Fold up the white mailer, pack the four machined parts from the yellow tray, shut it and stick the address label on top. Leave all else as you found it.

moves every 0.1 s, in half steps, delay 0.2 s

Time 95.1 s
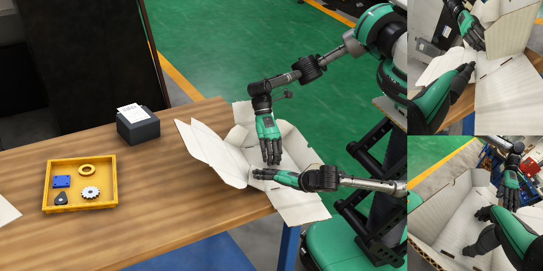C536 R563782616499600500529500404081t515500625i521598625m504594625r488599622l472599605e604748702 L562782559463593503554523419029t556396574i527356597m505348604r482355597l460379588e670756547

L509510487504502500500m500499496
L526492459507516485500m500500499
L535482444508522479500
L534482442510524479500m500500502
L535482444510524477500m500501503
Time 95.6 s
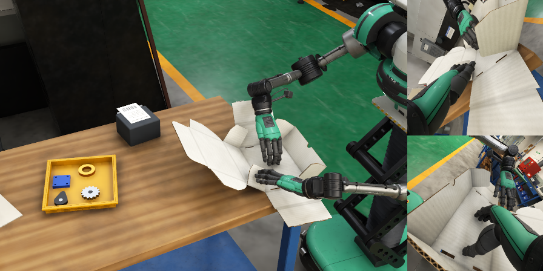C536 R563782616499600500529500404081t515500625i521598625m504594625r488599622l472599605e604748701 L564785557461592506553527420031t556396574i527356597m504345596r482355597l460379588e673758548

L535480446512524477500m500502504
L535474448514522480500m500502504
L535466452517520484500m500503504
L529454471521514494500m500501502
L519448490526506501500m500499500
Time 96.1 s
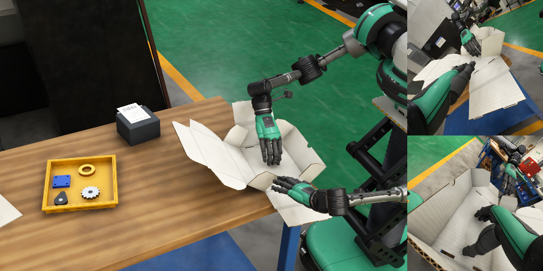C536 R563782616499600500529500404081t515500625i521598625m504594625r488599622l472599605e604748702 L576778542483596524538529412030t556396574i527356597m504347601r482355597l460379588e666747540

L508466499518502502500m500499500
L500490500m500499500
hold
L496502500
L494500503500500498500
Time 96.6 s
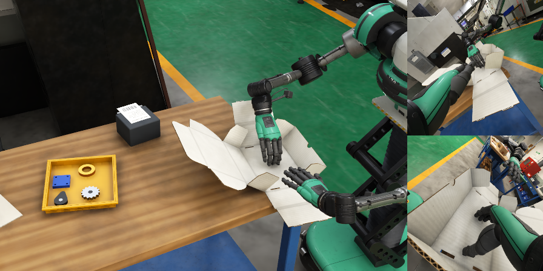C536 R563782616499600500529500404081t515500625i521598625m504594625r488599622l472599605e604748702 L581769540485591538534541415030t556396574i527356597m504346602r482355597l460379588e664743538

L488492517507496487500
L479484534514492475500l500501500
L474480545515490470500
L472478545515488470500
L474480543515488470500l499496495
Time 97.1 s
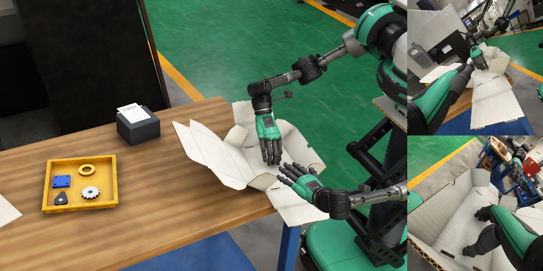C536 R563782616499600500529500404081t515500625i521598625m504594625r488599622l472599605e604748702 L578767545494590544542542419030t556396574i527356597m504346602r482355597l461380589e661743540

L474480543515490470500
L474480543517490470500
L474480543517490470500
L474482543515490470500
L474482543515488470500
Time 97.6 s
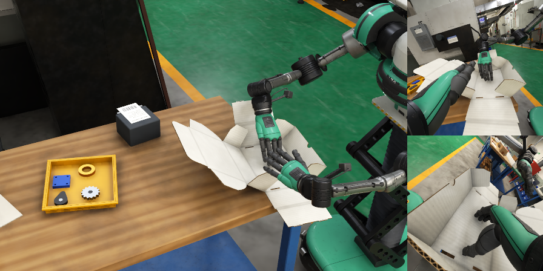C536 R563782616499600500529500404081t515500625i521598625m504594625r488599622l472599605e604748702 L573760557513581557561539431030t556396574i527356597m504346602r482355597l460380589e654740544

L476482543515488470500
L476484543517490472500
L472490543517490472500
L470504539515490472500
L470534525510492479500
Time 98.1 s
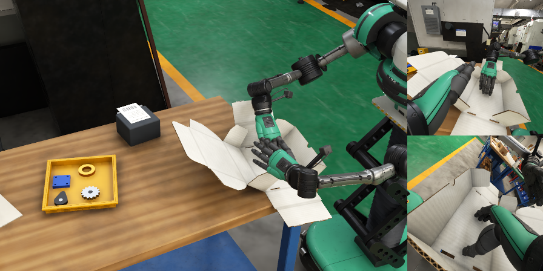C536 R563782616499600500529500404081t515500625i521598625m504594625r488599622l472599605e604748702 L567755569527566570577529443030t556396574i527356597m504346602r482355597l460380588e648739549

L469560509505496487500
L482558504502500496500
L505538508498504502500l500498497
L519526508496506504500
L521518508498506504500
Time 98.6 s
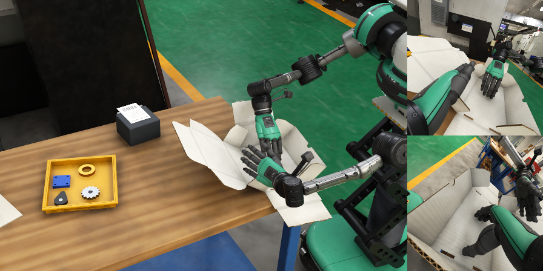C536 R563782616499600500529500404081t515500625i521598625m504594625r488599622l472599605e604748702 L562764575533556576582523447030t556396574i527356597m504346602r482355597l460379588e640733555

L521518506495510509500
L522522504492516517500l499498497
L524524502490520521500l498498497
L524526500488522523500l498498496
L524526502488518521500l498498496e521516490
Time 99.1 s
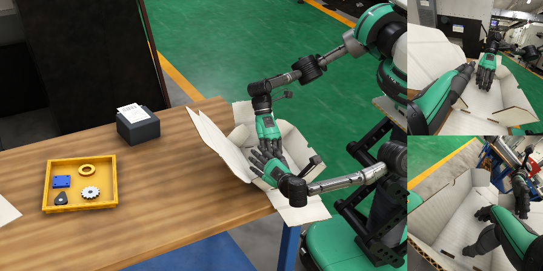C536 R563782616499600500529500404081t515500625i521598625m504594625r488599622l472599605e604748701 L567768576533564570575528440030t556396574i527356597m504346602r482355597l461378587e645740555

L521526506492514519500l498499497e527522489
L521528506494512519500l498499497e525526493
L519528508494510519500l498499497e526526497
L517528506496506517500l498499496e528524499
L515530505495504515500l499499495e528526499
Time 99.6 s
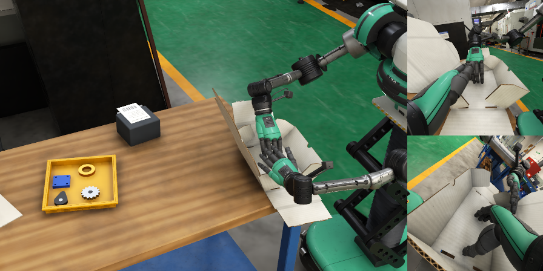C536 R563782616499600500529500404081t515500625i521598625m504594625r488599622l472599605e604748701 L573773576525578558557536426030t556396574i527356597m504346602r482355597l460377586e651745552

L515530505495502513500l499498495e530528499
L515530507497500510500e532526499
L511526507498500504500l499499498
L505522508502500496500
L501520506503500490500l500501502
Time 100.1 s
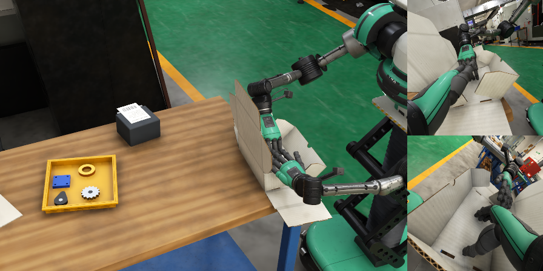C536 R563782616499600500529500404081t515500625i521598625m504594625r488599622l472599605e604748701 L577779577512584552547542422030t556396574i527356597m504346602r482355597l459375580e659752552

Ll500502503
Ll499503504
Ll499503504
Ll499503504
R500500504 Ll498503504
R502458504 Ll498503505
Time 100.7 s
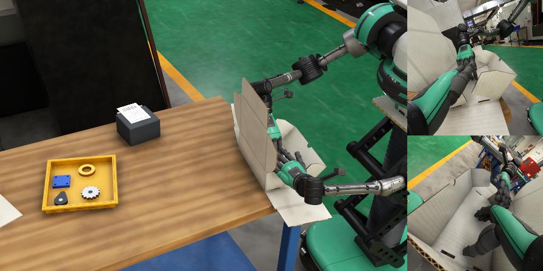C536 R563782616499600500529500404081t515500625i521598625m503594625r488599622l472599605e604748701 L578779578511584553547542422030t556396574i527356597m504346602r482355597l460375580e661753552

R504418498
R506400495500502500500t500498500i500501500 Ll498503505
R520414496496504498500 Ll498504505
R542432496489504495500t500499500 Ll498503504
R564466500483506494500 Ll498503503
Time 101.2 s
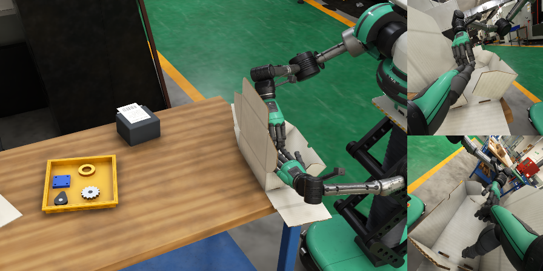C536 R565765616499600499528500404088t515495625i521598625m504598626r488599622l472599605e601745702 L578779578511585552546542422030t556396574i527356597m504346602r482355597l461375583e661753552

R582496500477508494500 Ll497503503
R593516501473508493500 Ll497503502
R595520501473508493500 Ll497503503
R592520499475508492500
R592520499475508492500 Ll498503504
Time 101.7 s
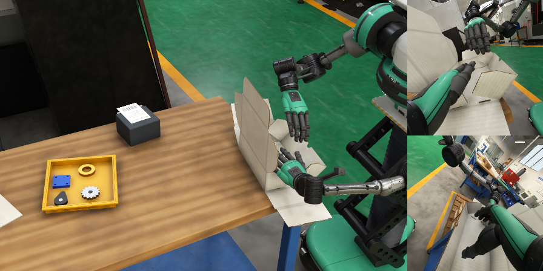C536 R586760615503598480522480405088t515495625i521599625m504598626r488599622l472599605e609752712 L578779579510585552546542422030t556396574i527356597m504346602r482355597l460377585e661753552

R588530493475508492500 Ll498503503
R577546484479508494500
R557562470487506495500 Ll498502502
R534576458496506498500
R505578453500506498500
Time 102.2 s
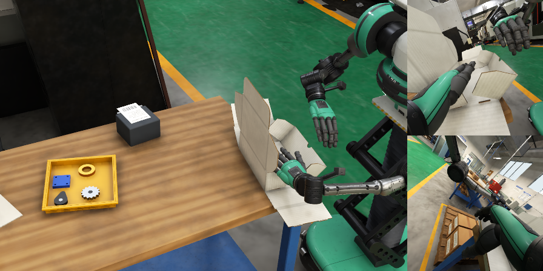C536 R610768613505591459513459410088t515495625i521599625m504598626r488599622l472599605e631761725 L578779579510585552546542422030t556396574i527356597m504346602r482355597l460378586e661753552

R477570450500508498500 Ll499502502
R466544457500512500500
R471510475500512500500l500502500
R479488486500512500500
R481484490500512500500l500499500
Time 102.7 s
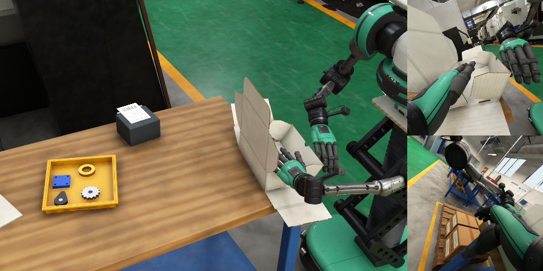C536 R609784601503591458505458409088t515495625i521599625m504598626r488599622l472599605e637767718 L578779578510585552546542422030t556396574i527356597m504346602r482355597l460378585e661753552

R479486490500510500500
R475490490l499500500
R473492491 Ll498501501
R473492493
R479496494 L498524498500500496500
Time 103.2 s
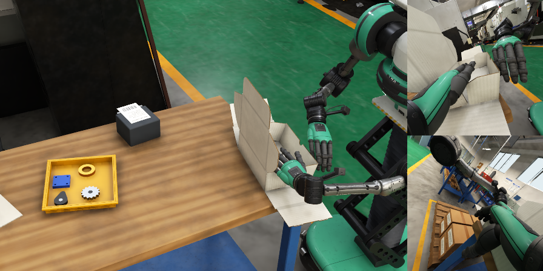C536 R605780599499591458499458409088t515495625i521599625m504598626r488599622l474596607e636768714 L578779578510585552546542422030t556396574i527356597m504346602r482355597l460377585e661753552

Rl498504498 L494530497495500513500
L491536495494498521500
R498500498l497505498 L489536495494498523500l499502502
Rl497505498 L490532503495500515500t499499500
Rl499503499 L495528513t499500501
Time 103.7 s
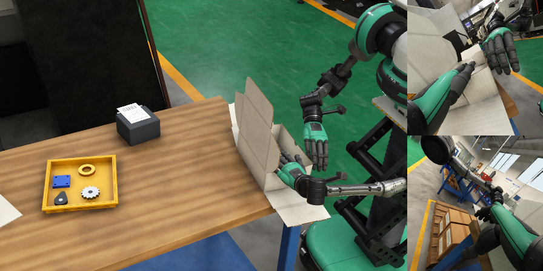C536 R601779598499591458499458409088t515495625i521599625m504598626r488599622l473596606e634767713 L575782578497588548540545420030t555396574i527356597m504346602r482355597l459377585e663755552

Rl501500500 L499526514t501501501
Lt501501502
Lt502502502l501500501
L502526504500500498500t502502502
L500526504
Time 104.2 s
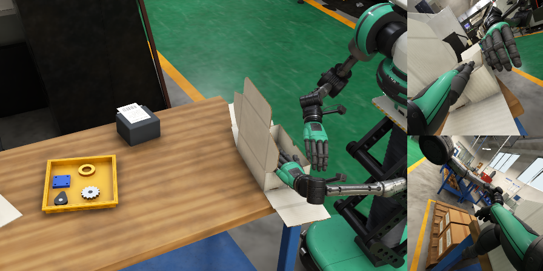C536 R601779598499591458499458409088t515495625i521599625m504598626r488599622l472600605e633767713 L574783579492588547537546420028t554395573i527356597m504346602r482355597l459378586e663756553

Lt501501502
Ll500501501
L502526504
Ri500499500 Ll500500499
R501502526t500505500i500494500m500494500r500494500l500495502 L500526504t501501502l500499498
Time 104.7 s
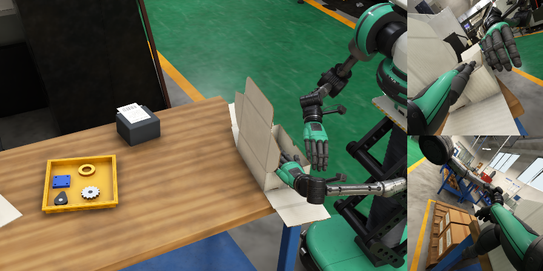C536 R601779598499591458499458409088t515495625i521599625m504598626r488599622l472599605e634767713 L574783579492588547537547420030t556396574i527356597m504346602r482355597l460378586e664756553

R509502569498498500500t500511500i500488500m500489500r500488500l500490504 L498526502l500500499
R502500598492496499500t500511500i500488500m500489500r500488500 L496526502t500501502
R480502606488496499500t500510500i500488500m500488500r500488500l500492502e528458598 L496526502l500501501
R460502604488496497500t500510500i500489500m500488500r500489500l500493501e526456584 L494526501t499501502
R452502601486494497500t500510500i500495500m500495500r500495500l500494500e527460566 L494526501t499501502
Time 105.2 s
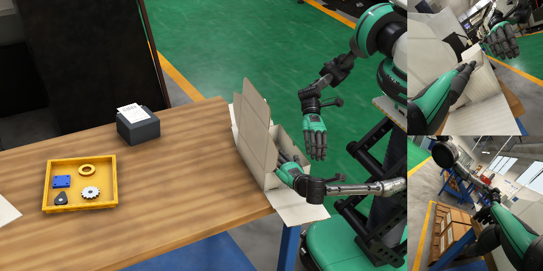C536 R602779611500589455500455411069t515504625i521588625m504589626r488589622l473591608e637764726 L573783579492588547537546420030t558397574i527356597m504346602r482355597l460377584e663756553

R450502601486494499500i500496500m500495500r500496500l500495500e529468549 L494526501t498500502
R452502601486494499500t500509499i500493499m500496499l500495500 Lt496500502
R452502603486494497500t500500499i500498500m500498500l500498500 Lt495499502l499500501
R450502603484494498500t500506499i500496500m500497500l500498500 Lt496500502
R450502601486494497500t500498500i500503500m500501500 Lt496499502l499502502
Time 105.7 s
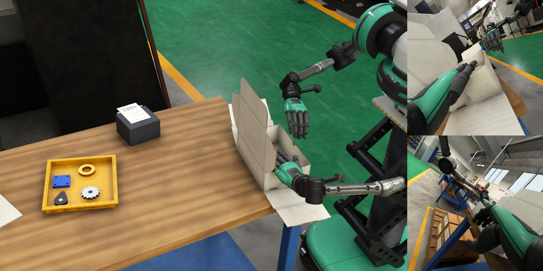C536 R591779641503582443505443418043t515518624i521575625m504577625r488579622l473581609e645754743 L573783579492588547537546419031t559398574i527356597m504346602r482355597l460377584e662755553

R452502601486494497500i500502500 Lt497500501
R450502599486494497500 Lt497500501
R443502594486492499500e465496495 Ll500501501
R424500566488488499500e430496481 Lt498500501
R402500524492484499500e393500454 Lt500500501
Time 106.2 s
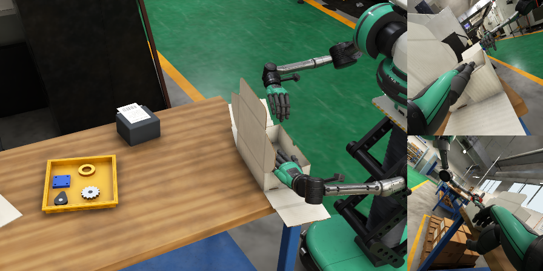C536 R579778668507573432508432428045t515517624i521577625m504577625r488578622l473580609e648753744 L572783579491588547537546419029t553396575i527356597m504346602r482355597l460378585e662755553

R390498487496482498500e374496428
R390496467498482498500e368484411 Lt501501501
R420496468500488500500
R462500484 Lt499500501l500501502
R490502497502500500500 Lt500501501
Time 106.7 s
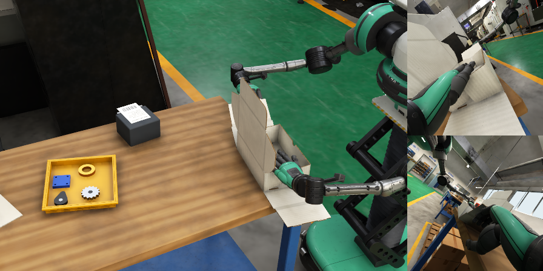C536 R556777671518568429516427434045t515517624i521577625m504577625r488578622l473580609e620752730 L572783578491588547537546419029t555396575i527356597m504346602r482355597l460378585e662755553

hold
R498502496500500500500 Lt499500501
Ll500501501
R499492488 Ll499500500
R501476474502498500500 Lt500500501
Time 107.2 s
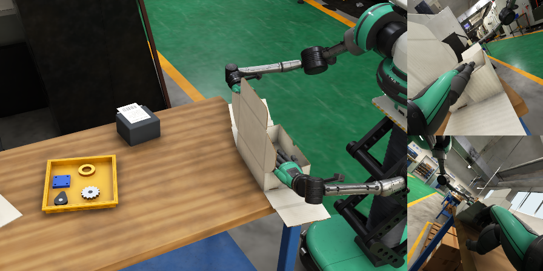C536 R552777669519568429518427434045t515517624i521577625m504577625r488578622l473580609e615750726 L572783579491588547537546419029t554396575i527356597m504346602r482355597l460377586e662755553

R500466464504496500500 Lt500501501
R500464460504496500500 Lt499500501l500502502
R500464460502496500500 Lt496499501
R500464460502496500500 Lt494498501
R502470462498498498500 Lt497500501
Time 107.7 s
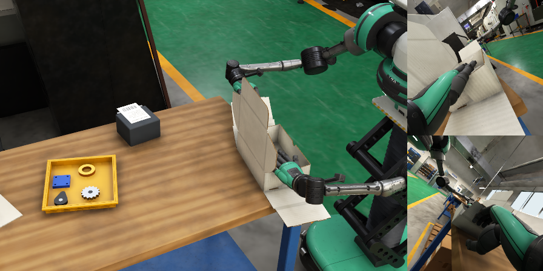C536 R553770662520570431520428433045t515517624i521577625m504577625r488578622l473580609e615750725 L572783579491588547536547419031t558397574i527356597m504346602r482355597l460376585e662755553

R506476463490500497500 Lt499501501
R507482465483500496500
R507484465481500494500
R508486463483500494500 Lt500501501
R510490461487500495500e505512487 Lt501501501
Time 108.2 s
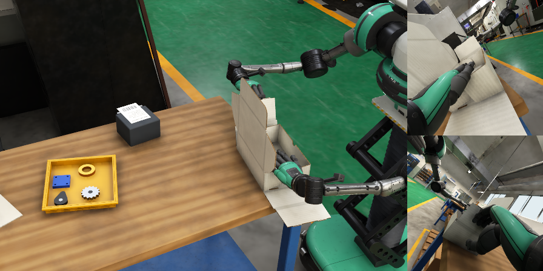C536 R555762652523565428520424438045t515517624i521577625m504577625r488578622l473580609e615752722 L572783579491588547537546419029t553395574i527356597m504346602r482355597l460377585e662755553

R508492461488500497500e505510487 Lt502501501l499501501
R508494461490500497500
R510496461492500497500 Lt503501501
R510498459 Lt501501501
R508506461504500500500
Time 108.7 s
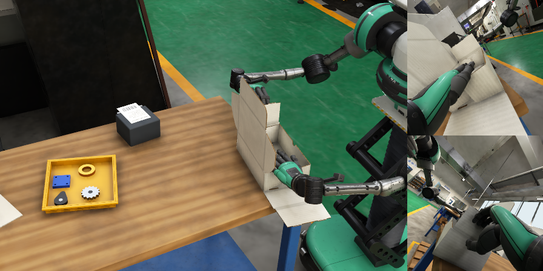C536 R558759642525555420517416448045t515517624i521577625m504577625r488578622l473580609e616755718 L572783579491588547537546419029t553396574i527356597m504346602r482355597l460377585e662755553

R508518463512500503500 Lt501501501
R507522469521500506500i500502500 Lt503502501
R506518475531500509500i500502500
R504512480535502511500i500501500
R502512480535502511500m500498500 Lt504502501
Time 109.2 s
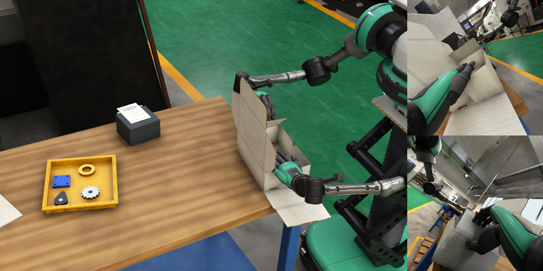C536 R561761633524562426519422440046t515517624i521577625m504579625r488578622l473580609e616757715 L572783579492588547537546419030t554396574i527356597m504346602r482355597l460377585e662755553

R504514478535500511500i500499500
R504512478537498510500m500499500r500497500l500498500 Lt504502501
R504512480537500510500t500507500i500497500r500495500l500495500 Lt503502501
R502514482535500511500t500510500i500497500e476472502
R502516482535500511500 Lt503502501
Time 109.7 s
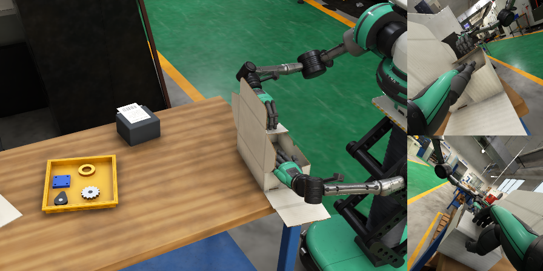C536 R562764630515586451526448418048t515514624i521577625m504576625r488577622l473579609e612751719 L572783579492588547537546419030t557397574i527356597m504346602r482355597l460377585e662755553

R502520484535500511500 Lt504502501
R502524484533500509500
R504524483533498509500
R502528484533498509500t501509499m500499500 Lt501501501
R502536484535500511500t501508499i500501500m499500500
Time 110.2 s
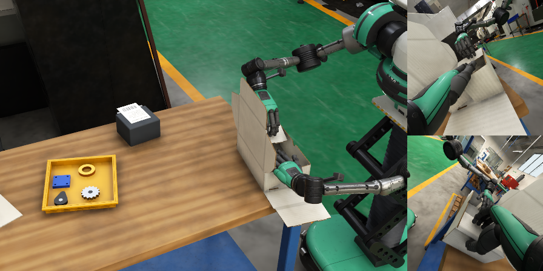C536 R562767629506598480529480406046t515515625i521575625m504577625r488574622l473575609e605744718 L572783579492588547537546419031t559397574i527356597m504346602r482355597l460377585e662755553

R501532488527500507500t501507499 Lt499500501
R501516490512500503500t501506499i500502500m500501500
R499508494t501510499i499500500 Lt499500501
Rt501515499i500498500m501499500 Lt498500501
Rt501517499i500496500 Lt497500501l500501502
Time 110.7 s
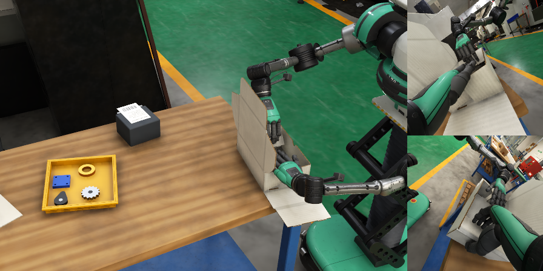C536 R563772627499600502530502405050t515512624i521576625m504578625r488574622l473575609e601741713 L572783579492588546537546419031t558397574i527356597m504346602r482355597l460377585e662755553

Rt501518498m500497500
Rt501518498i500495500 Lt498500501
Rt501516498i500496499 Lt501501501l500501502
Rt501513499i500498500m500499500
Rt501511499i500499500m500501500 Lt500500501
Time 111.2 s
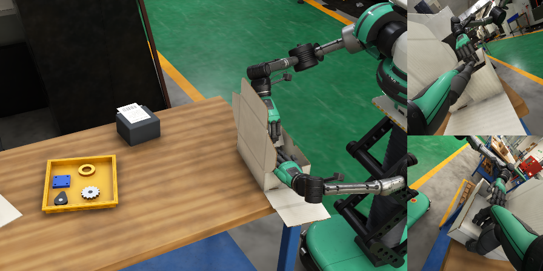C536 R563772628499600502530502404047t514514624i521575625m504576625r488574622l473575609e601741713 L572782579491588546537546419029t554396574i527356597m504346602r482355597l460377585e662755553

Rt501508499i500501500
R499508494502498498500t501515498i500498499m500500499 Lt499500500
R498510498505494493500t502525496i500492499m500496499 Lt498500500
R496514502509494491500t502526495i500492499
R496518500507496493500t502526495i500490498m500495499r500498500l500499500 Lt499500501l499500499
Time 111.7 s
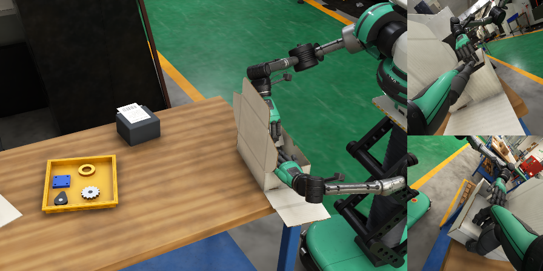C536 R563772628499600503530503405047t514514624i521575625m504577625r488574622l473575609e601741713 L572783579491588546536546419029t554395574i527356597m504346602r482355597l461378586e662755553

R500520496506498497500t502525495i499489498m500495500r500496500l500497500 Lt498500501
R500518496504498500500t502524495i499489498m500495500
R500518496504498500500t502524494i500490498m500496500l499497500
R500520496504498500500t502526493i500490498m500495499r500498500 Lt498500501l498499498
R499520494t502526492i500491498m500495499r499496500l500496500 Ll498499497
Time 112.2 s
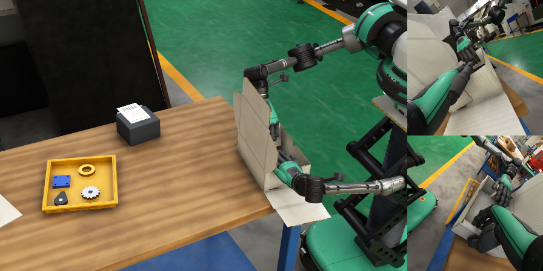C536 R562775630502600509533508406030t515524624i520567624m504570624r488570622l473573609e600740711 L572783579491588546536546419028t551394573i527356597m504346602r482355597l461378587e662755553

R499518494502500498500t502527491i500492498m500495499r499496500l500496500 Ll498499497
R499516494t502528490i500493498m500496499r500496500l500495500 Ll499498496
R501514492t503528490i500494498m500496499r500497500 Ll499498495
R499512494t502521492i499491497m500496499r500496500l500496500 Ll500497494
R500510496i499490497m500496500r500496500l500497500 Ll500496493
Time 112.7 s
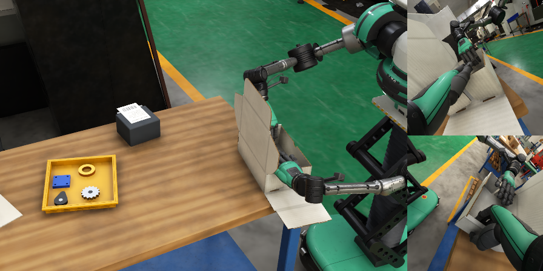C536 R562778631501599512533511406007t515538621i521558622m504562623r487565622l472567609e600740711 L572783579492588546537546419027t549394573i527356597m504346602r482355597l459378587e662755553

R498510496t502521492i499488497m500496500l500497500 Ll500496492
R498512496t502522490i500486495m500496499r500498500l500498500 Lt499501502l499496492
R498512498t503524489i500485494m500495498r500497500l500497500 Ll499497493
Rt503526488i499483493m500494498r500497500l500497500 Ll500498495
Rt503527488i499483493 Ll500500498
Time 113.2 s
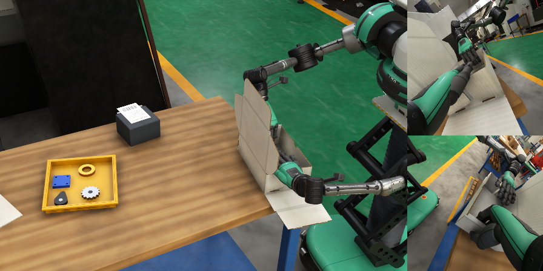C536 R562778631501599511533510406004t515539621i521558623m504558623r487561622l472563609e600740711 L572783579493588547537546419028t549394573i527356597m504346602r482355597l459374579e662755553

Rt503528487i499482493m501494498 Ll500501500
Rt503529486i500481492m501493497r500499500l500499500 Ll500501502
Ll501501503
Rt503530484i500480491m500492496 Ll501501504
R496512498496500498500 Ll501502504
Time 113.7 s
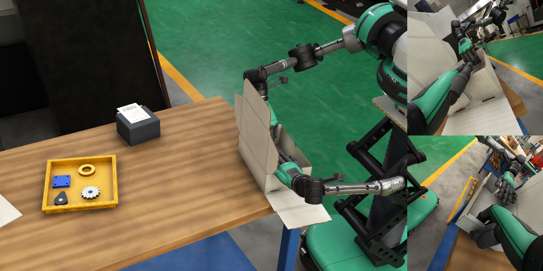C536 R562777632501599511533510406003t515539622i520558624m505558623r487558622l472560609e600740711 L572783579493588547538546419028t549394574i527356597m504346602r482355597l459373577e662755553

R496512500492500497500t504532483i501479490m500491496r501493497
R496512500492500497500 Ll500502503
R494512501491500495500
R492510503489500495500 Ll500501503
R492510505489502495500 Ll500501502
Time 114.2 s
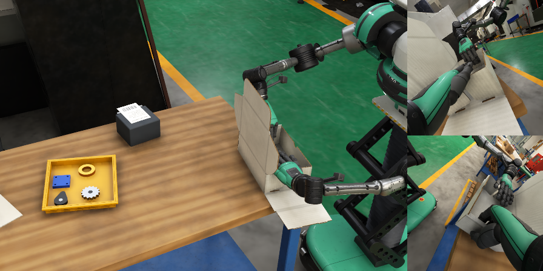C536 R562777632502600506533505406003t514539622i517557623m504558623r487557622l472559609e601741713 L572783579493588547538546419028t549394574i527356597m504346602r482355597l460375581e662755553

R492512505487502495500i504478490m501490495 Ll500501502
R492512505485502493500 Ll500502503
R491512507485502493500t504530484m501490494
R491512509483502492500
R491512511483502492500i502476488m501488493r501493497 Ll500503503
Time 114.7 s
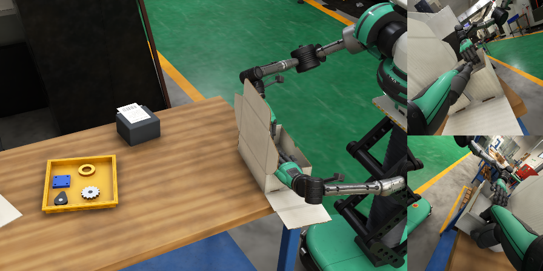C536 R562778632507600493533491406003t514541621i517558624m504558624r488558622l472559609e603743715 L572783579493588547537546419028t549394574i527356597m504346602r482355597l460377585e662755553

R491510511485502493500t503528485l500497499 Ll501503503
R491510509489502495500
R493510509498502498500t502527487i499477489 Ll500500499
R495510507508502503500 Ll500499498
R496508504519502504500 Ll499497497
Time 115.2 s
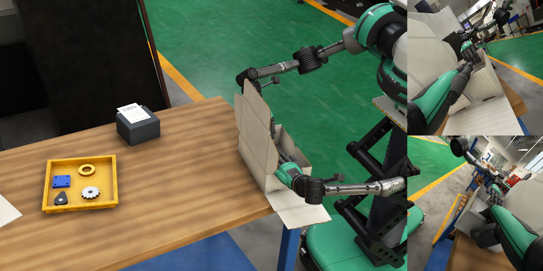C536 R561778632512598481532478408002t515542621i521559625m505559624r488559622l473560609e606746716 L572783578492588547537546419028t549394574i527356597m504346602r482355597l461380589e662755553

R496510504523500506500 Ll499498498
R494510505521500506500t502526486m500486492 Ll499498498
Ll500498498
hold
R495512509502502500500
